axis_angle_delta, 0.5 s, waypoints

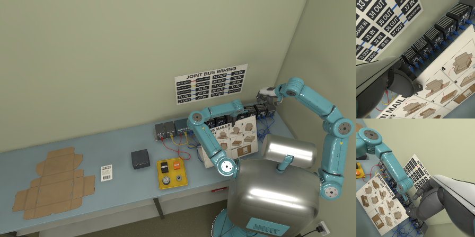R 364 107 597, 0 0 -100, 67 75 0, 14, tips 15 26 124, 15 67 126, 7 43 74. L 466 229 257, -31 -18 -93, -81 -46 36, 0, tips 15 -39 124, 17 -50 125, 6 -44 63. Base. Camera -516 299 1492, 60 19 -78, 25 -97 -5

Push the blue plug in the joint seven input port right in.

right position: 0.0 0.0 0.0; gripper: 1.5; thumb: 0.0 0.0 0.0; index: 0.0 0.0 0.0; middle: 0.0 0.0 -0.1
left position: 4.8 0.2 0.0; rotation: 0.14 -0.99 0.03 0.7; gripper: 0.0; thumb: 0.4 -2.9 -1.4; index: 0.6 2.8 -1.6; middle: 0.0 -0.1 -0.1
base: 0.0 0.0 0.0
